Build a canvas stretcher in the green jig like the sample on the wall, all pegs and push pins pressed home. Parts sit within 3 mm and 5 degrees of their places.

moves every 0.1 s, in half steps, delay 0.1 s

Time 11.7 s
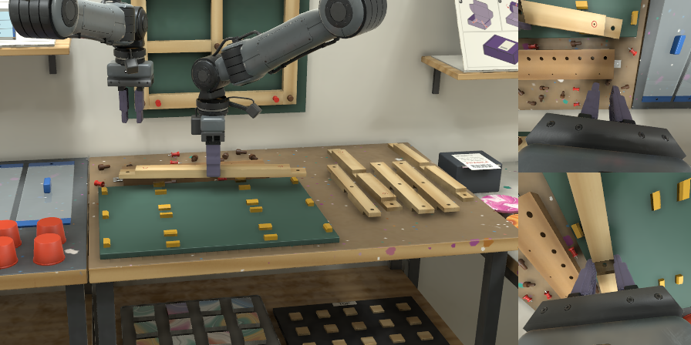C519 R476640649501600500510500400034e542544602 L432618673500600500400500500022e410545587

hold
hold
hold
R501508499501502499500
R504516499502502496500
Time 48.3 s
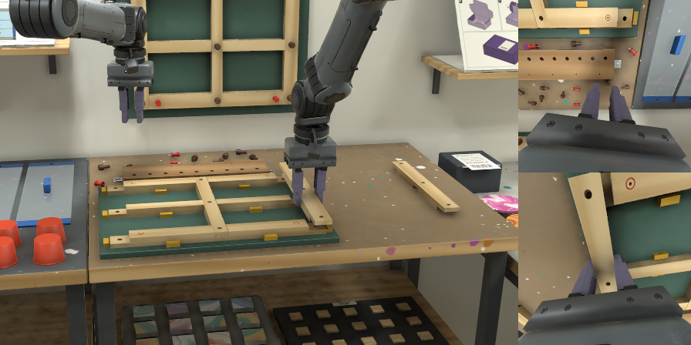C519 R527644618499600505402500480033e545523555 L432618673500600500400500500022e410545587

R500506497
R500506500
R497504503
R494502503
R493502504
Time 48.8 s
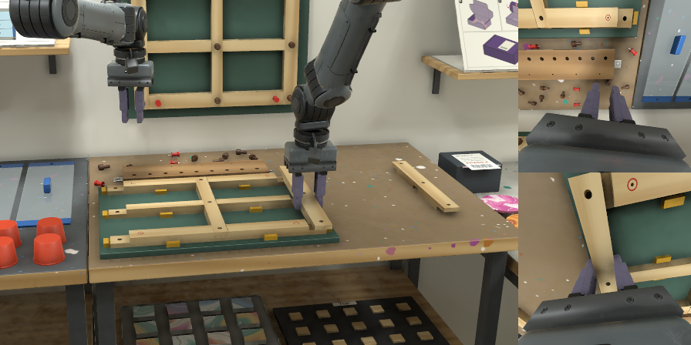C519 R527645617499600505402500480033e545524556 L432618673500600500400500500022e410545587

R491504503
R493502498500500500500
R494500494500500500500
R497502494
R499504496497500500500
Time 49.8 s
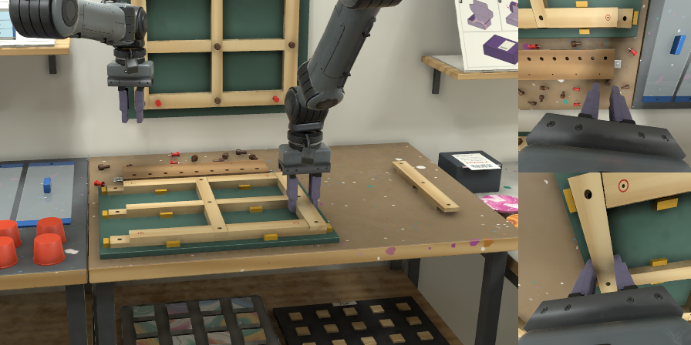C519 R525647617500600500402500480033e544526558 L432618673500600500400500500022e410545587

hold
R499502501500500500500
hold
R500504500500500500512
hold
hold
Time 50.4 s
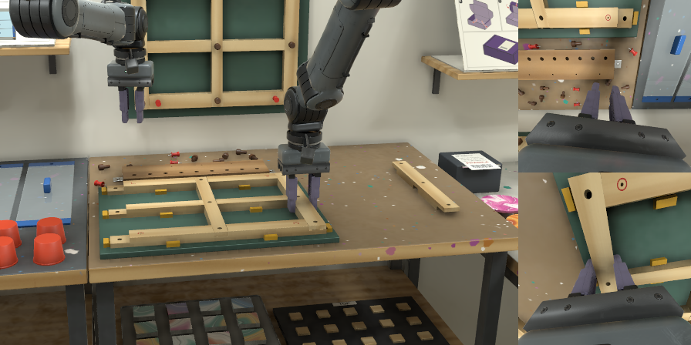C519 R525647617500600500402500480033e544526558 L432618673500600500400500500022e410545587

hold
R500494500
R504468502
R517444506
R555450525
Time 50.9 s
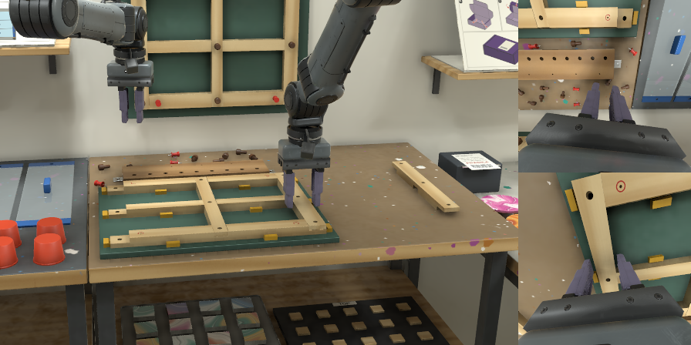C519 R525643617500600500402500480045e544525557 L432618673500600500400500500022e410545587

R591468543
R612482554
R616492555
R616496555
R616496555
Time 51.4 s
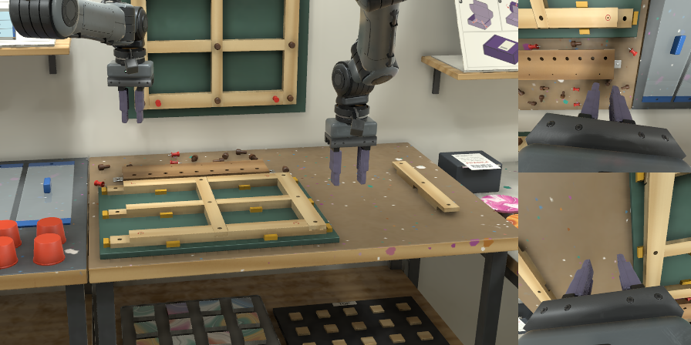C519 R552636629500600500402500480045e548526559 L432618673500600500400500500022e411545587

R615496554
R618496554
R616498555
R612502554
R590514542
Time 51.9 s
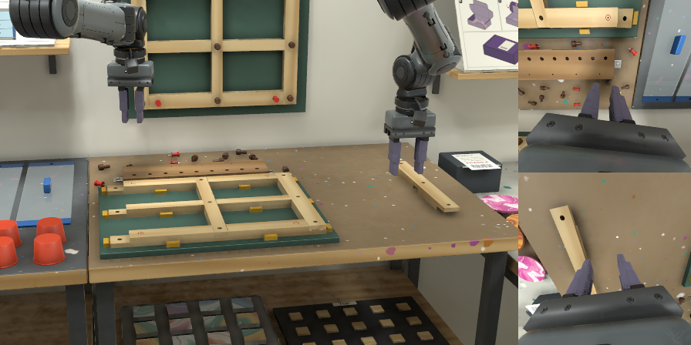C519 R584636644500600500402500480045e560531577 L432618673500600500400500500022e410545587

R563522528
R531516512
R510506504
hold
hold
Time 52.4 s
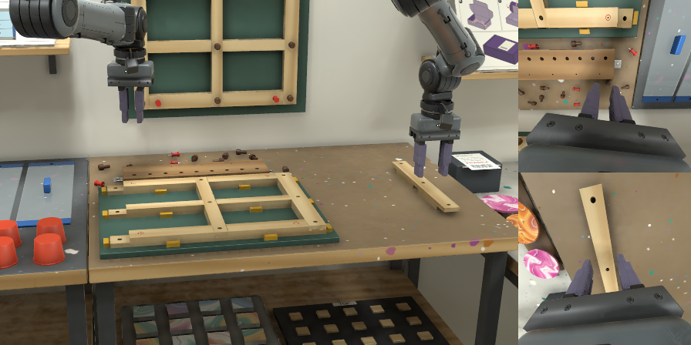C519 R595639649500600500402500480045e567531589 L432618673500600500400500500022e410545587

R500518500
R499536499
R500538500
R500534500
R500530500
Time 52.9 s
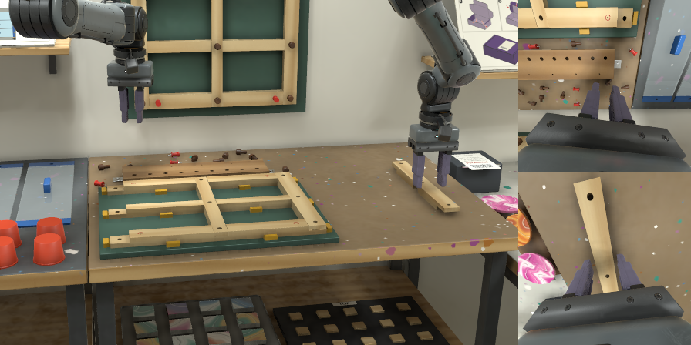C519 R595646649500600500402500480045e567532592 L432618673500600500400500500022e410545587

R499526499500500500460
R500514500500500500460
R500504500500500500460
R500500500500500500460
R500500500
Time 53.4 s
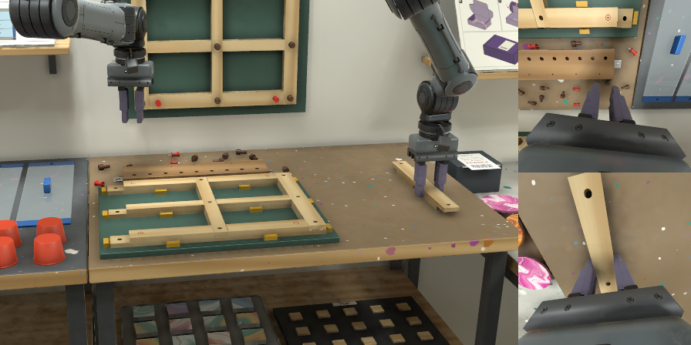C519 R595650649500600500402500480034e566533596 L432618673500600500400500500022e410545587

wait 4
Re517490500
Re532482505
Re535478508
Re534476512
R500498500e532476513
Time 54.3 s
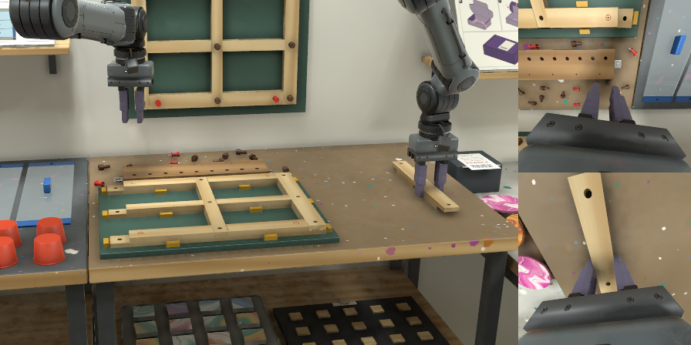C519 R595650649500600500402500480033e572530597 L432618673500600500400500500022e410545587

R500480500500500500500e530474496
R500456500
R479444492
R449444485
R416462473
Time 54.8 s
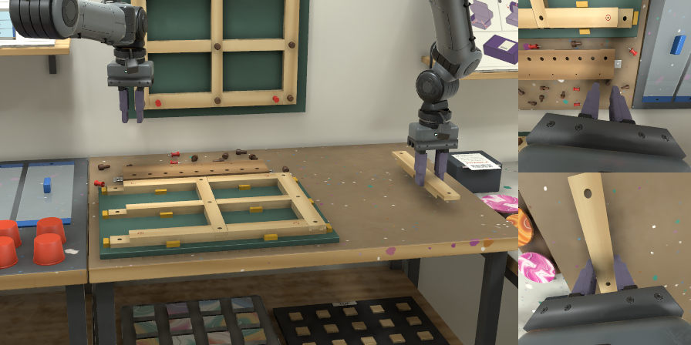C519 R594642649501600500402501480033e579523593 L432618673500600500400500500022e411545587

R392482465
R379496460
R378500462
R378500462
R376500460
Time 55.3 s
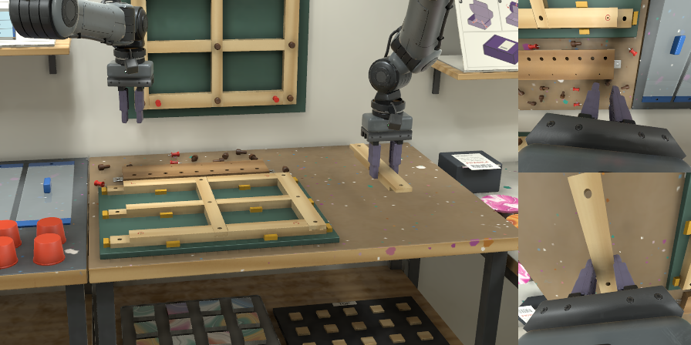C519 R565637640501600500402501480033e572523577 L432618673500600499400500500022e410545587

R378500462
R378500462
R378500462
R378500462
R379500463
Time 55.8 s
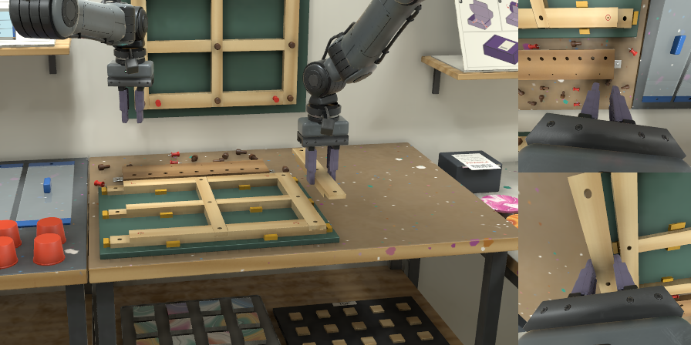C519 R531637629500600500402500480033e563525568 L432618673500600500400500500022e410545587

R379500460
R378500459
R379500460
R378500462
R378500462
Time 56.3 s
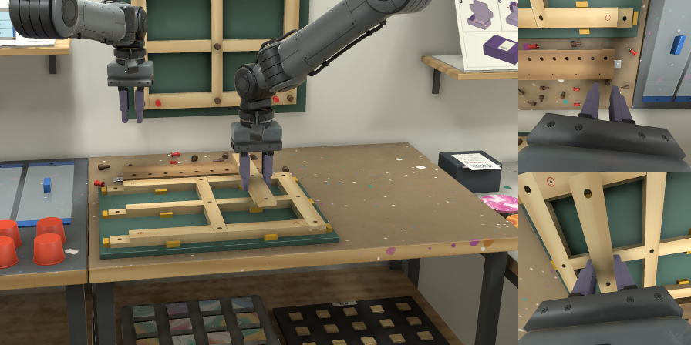C519 R498637619500600500402500480033e556531573 L432618673500600500400500500022e410545587

R378500462
R378500459
R376500460e416532533
R378500462
R379500463
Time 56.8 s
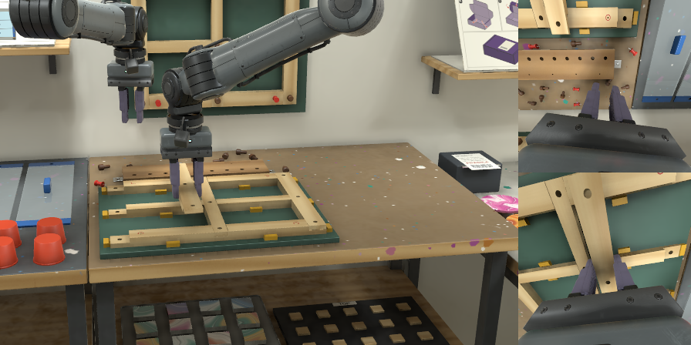C519 R464637608501600500402501480033e537541583 L432618673500600500400500500022e410545587

R379500460
R396502466
R424508476e428494508
R459508486e462496509
R485504495
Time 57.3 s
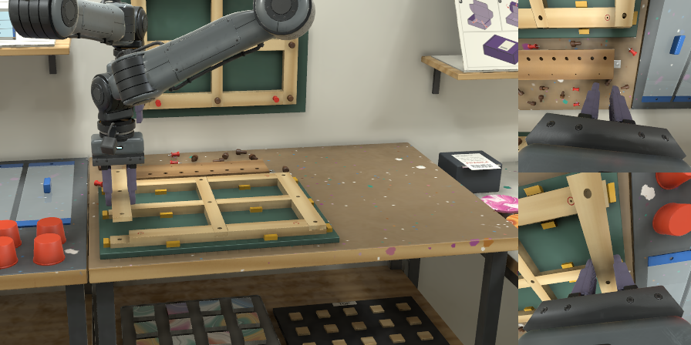C519 R435638600501600500402501480033e511543587 L432618673500600500400500500022e410545587

hold
hold
R500512503508500503500e503504509
R497524503518500505500e498504518
R499524501514500503500e495504518
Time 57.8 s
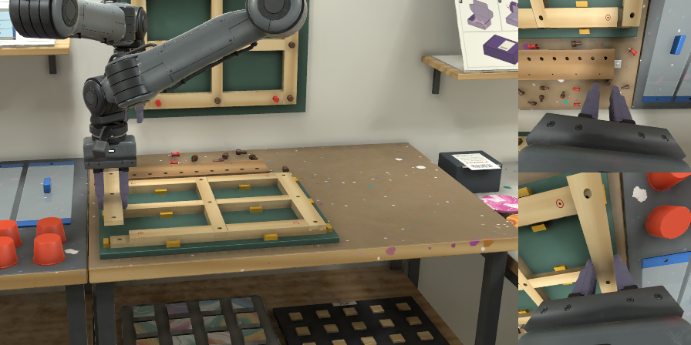C519 R433640599500600502402500480033e509543588 L432618673500600500400500500022e410545587

R499518499e497502511
R500512497e498502507
R502506493e500502506
R502506496
R501508499
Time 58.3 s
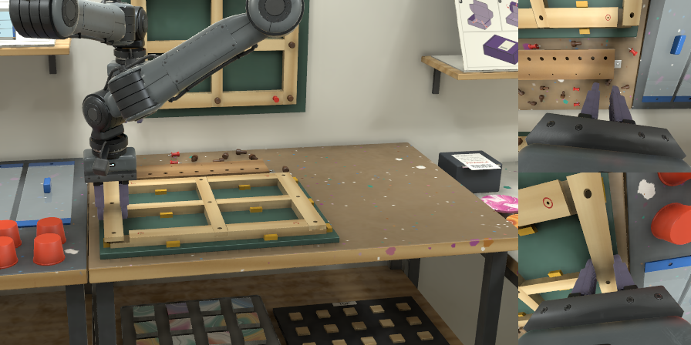C519 R433645599498600509402500481033e508543591 L432618673500600500400500500022e410545587

R501504504
R503502506
R505500509
R507500507500500500500
R506502503
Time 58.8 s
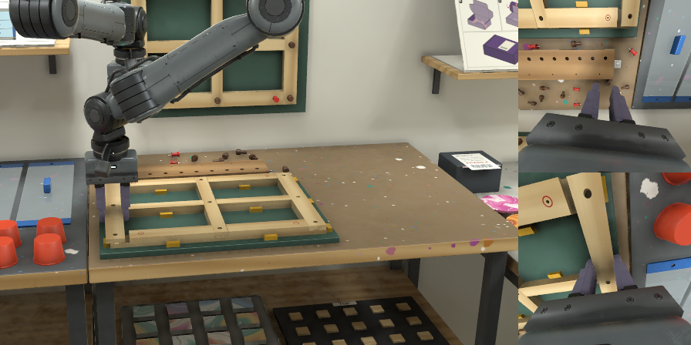C519 R433646599498600508402500480033e509543591 L432618673500600500400500500022e410545587

R506502500
R507502499499502499500
R507504499496500498500
R506506500493500498500
R507508502493500498500
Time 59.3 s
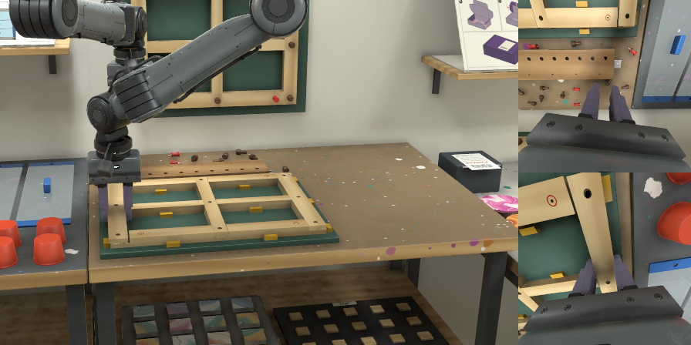C519 R434646599498600508402500480033e510544591 L432618673500600500400500500022e410545587

R507510502
R508512503496500498500
hold
hold
R508512503500500497500
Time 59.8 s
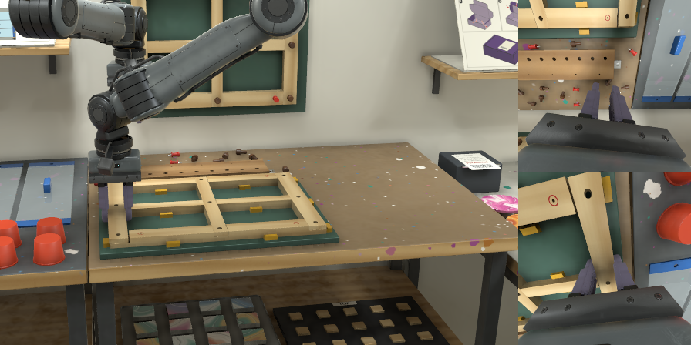C519 R435646599499600505402500480033e510543591 L432618673500600500400500500022e410545587

R508510503
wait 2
R508508500503500497500
hold
R509508497
R510508496
R510510496500500497500
R506510497497500497500
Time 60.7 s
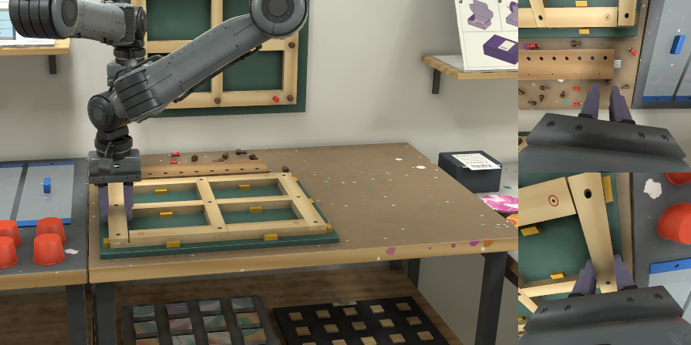C519 R435646599499600505402500481033e510544591 L432618673500600500400500500022e410545587

R506508500497500497500
R507508502497500497500
R508510503496500498500
R510512504
R510512504497500497500
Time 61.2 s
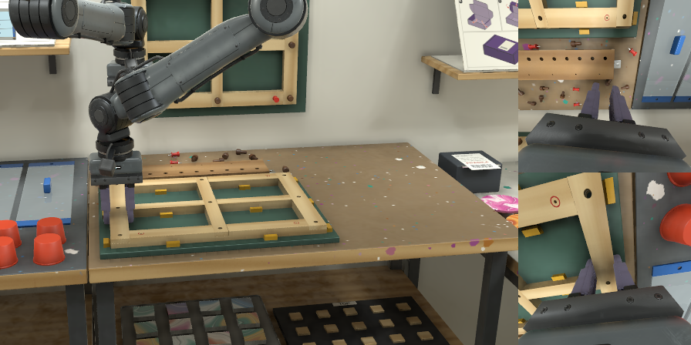C519 R435647599500600502402500481033e510543591 L432618673500600500400500500022e410545587

hold
hold
R508512506497500497512 L509502495500500500521
R510508504 L519504485
R514482506500498497500 L529506475
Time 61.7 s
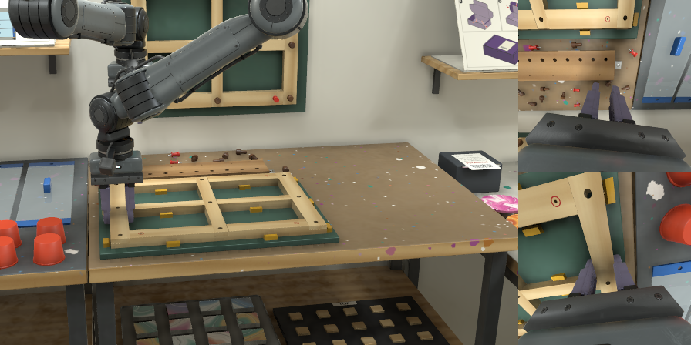C519 R435647599500600501402500480033e510543591 L433618672500600499400500500022e411545587

R525454509500498497493 L535508470
R562446521500492497500 L543510464
R600456538500486497500 L548510463
R637474549499486493500 L550510463
R680494564500486486500 L562512466
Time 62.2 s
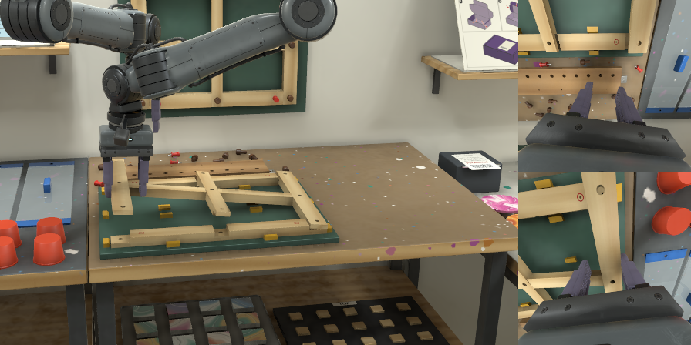C519 R439632601493600500404493473057e524545591 L440621662499600499400499500043e411546581

R522502509501500499500 L515498516 B500500500
R524500510
hold
hold
hold
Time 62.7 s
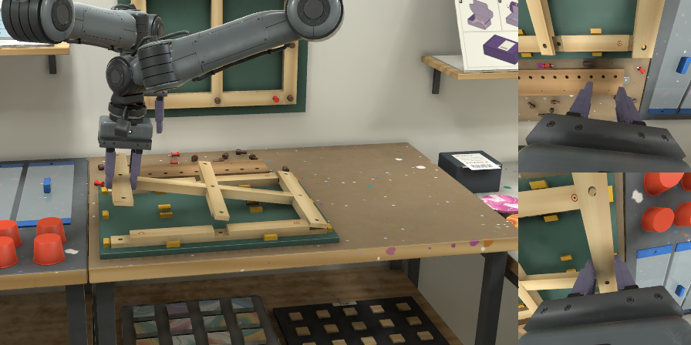C519 R437630601488599499404488475035e526544589 L441621662500600499400500500043e411546581

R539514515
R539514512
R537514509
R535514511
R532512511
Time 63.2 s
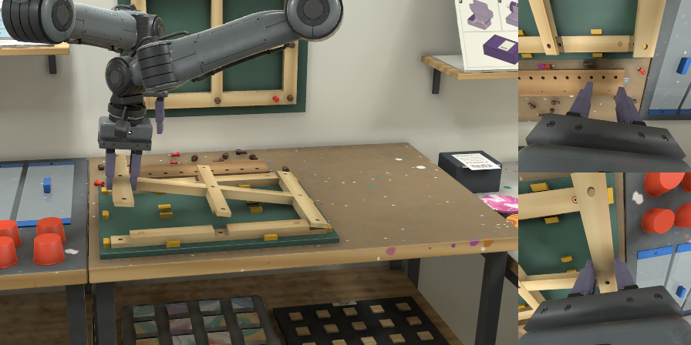C519 R437631601489599499404489475034e526544589 L442621662500600499400500500043e411546580

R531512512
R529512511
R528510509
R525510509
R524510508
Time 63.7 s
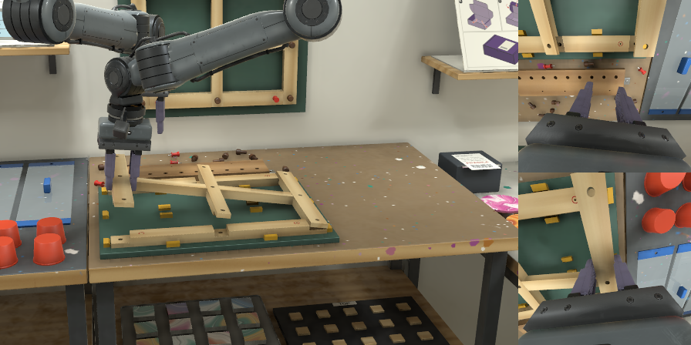C519 R437631601490599499404490475038e525544589 L442621662500600499400500500043e411546580

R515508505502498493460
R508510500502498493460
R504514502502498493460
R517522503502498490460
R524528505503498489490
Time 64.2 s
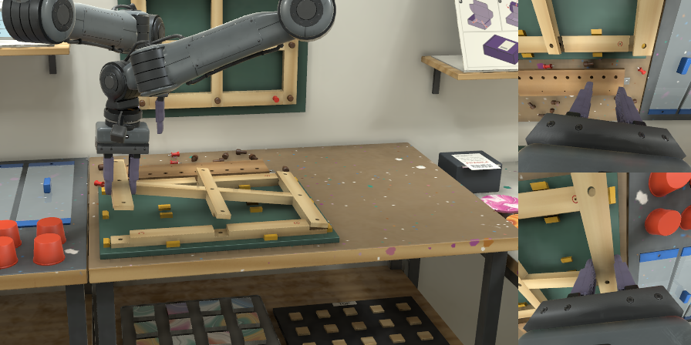C519 R436633600493600500404493474035e523544590 L442621662500600499400500500043e411546580

R524528505503498489490
R524526505503498489490
R525524506503496489500
R525520506
hold
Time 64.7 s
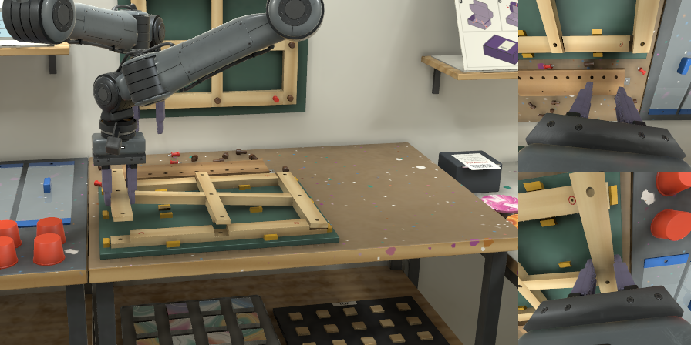C519 R436638599497600501403498474034e518544591 L442621662500600499400500500043e411546580

hold
hold
hold
hold
R525512509503496492500
R524516508
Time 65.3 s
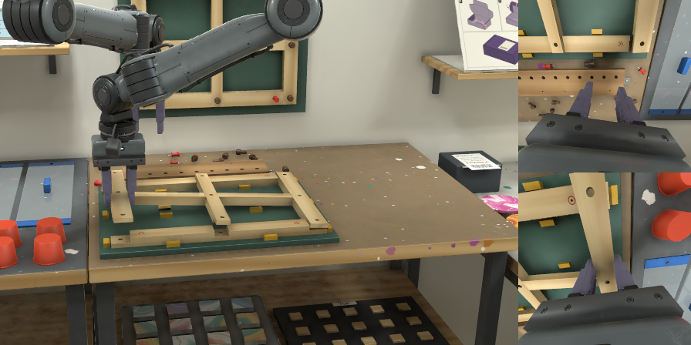C519 R436638599498600501403498474034e517544591 L442621662500600499400500500043e411546580

R524518508503496492500
R524518508506496492500
R524518508506496492500
R524518508506496492500
R522516509
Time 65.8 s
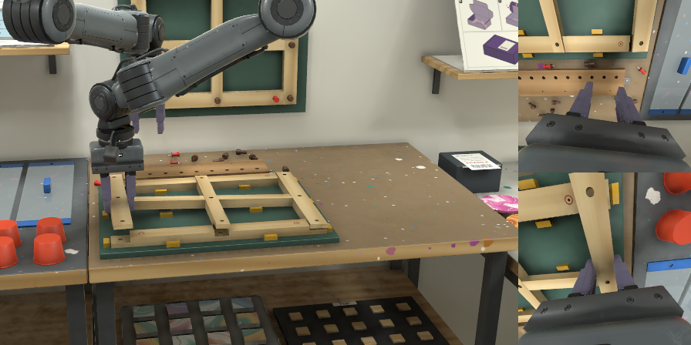C519 R436641599500600503403501474034e514544591 L442621662500600499400500500043e411546580

R522514509506496492500
R522514509
R522514509504496493500
R522512509504496493500
hold
